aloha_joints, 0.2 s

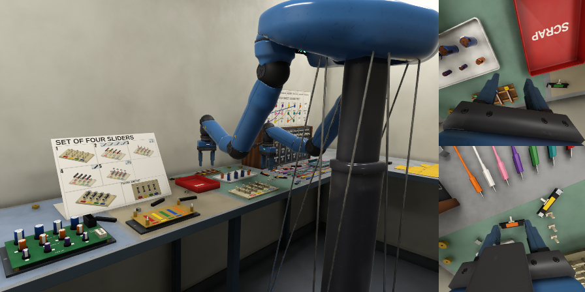R joints -14 26 81 0 -107 95, 574 -96 48, 0 -1 -100, -99 -15 0, 54. L joints 6 28 85 1 -112 -12, 592 271 89, 3 -1 -100, 11 99 0, 54. Torso joints 708. Base. Camera -761 765 408, 91 -38 -15, -38 -92 2
[0.111, 0.491, 1.492, 0.009, -1.956, -0.217, 0.57, -0.239, 0.459, 1.411, -0.005, -1.871, 1.659, 0.57, 0.708, 0.000, 0.000, 0.000]

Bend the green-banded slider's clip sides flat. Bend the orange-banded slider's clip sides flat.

[0.204, 0.557, 1.383, 0.006, -1.934, -0.260, 0.57, -0.238, 0.459, 1.412, -0.006, -1.872, 1.658, 0.57, 0.708, 0.000, 0.000, 0.000]
